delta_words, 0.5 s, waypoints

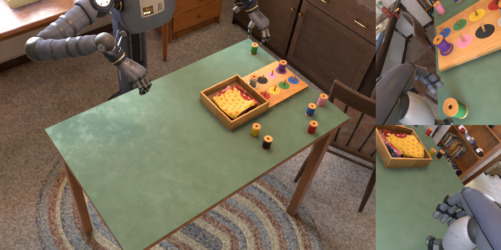R -136 1137 1183, 8 100 -3, 94 -9 -34, 29, tips 15 25 124, 21 69 125, 4 69 125, -13 70 121, -27 72 110. L 380 1222 1625, 0 100 0, -81 0 59, 52, tips 15 -13 124, 24 -80 126, 6 -80 125, -10 -40 66, -22 -39 59. Base. Camera 1310, 3 75 66, 100 -4 0

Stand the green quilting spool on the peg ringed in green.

R right 0 tipaway 0 close 1t500500500i500501499l500500500 L right 1 down 44 away 1 tipaway 0t500500500i500500500m500500500r500500500l500500499 B500500500
